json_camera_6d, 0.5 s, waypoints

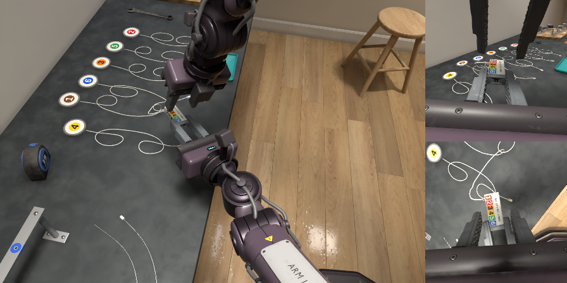R -62 -79 659, -34 41 85, 87 -20 45, 42. L -64 -37 679, -55 -63 55, 82 -30 48, 24. Camera 649, 4 -61 -79
{"right": {"position": [-0.062, -0.079, 0.659], "rotation": [-0.348, -0.893, 0.286, 0.872, -0.197, 0.449], "gripper": 0.042}, "left": {"position": [-0.064, -0.037, 0.679], "rotation": [0.140, -0.720, -0.679, 0.823, -0.296, 0.484], "gripper": 0.024}}

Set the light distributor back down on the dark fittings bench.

{"right": {"position": [-0.062, -0.077, 0.656], "rotation": [-0.413, -0.886, 0.212, 0.832, -0.272, 0.484], "gripper": 0.042}, "left": {"position": [-0.064, -0.037, 0.679], "rotation": [0.140, -0.720, -0.680, 0.823, -0.297, 0.483], "gripper": 0.000}}
